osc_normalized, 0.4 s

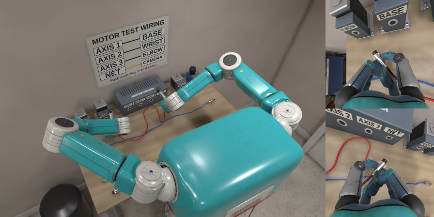R 498 -30 85, 59 -14 -80, -43 -89 -16, 10, tips 0 -16 122, -17 0 77, 0 7 120, 11 0 99. L 495 308 56, 58 28 -77, 57 -81 14, 10, tips 0 15 122, -17 0 77, 0 -9 120, 11 0 98. Base. Camera -238 379 1048, 57 -30 -76, -45 -89 2

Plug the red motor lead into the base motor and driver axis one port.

[-0.024, 0.502, -0.012, 0.064, -0.014, 0.416, 1.00, 0.000, 0.000, 0.000, 0.000, 0.000, 0.000, 0.000, 0.000, 0.000, 0.000, 0.000, 0.000, 0.051, -0.105, -0.016, -0.071, -0.037, -0.442, 1.00, 0.000, 0.000, 0.000, 0.000, 0.000, 0.000, 0.000, 0.000, 0.000, 0.000, 0.000, 0.000, 0.000, 0.000, 0.000]
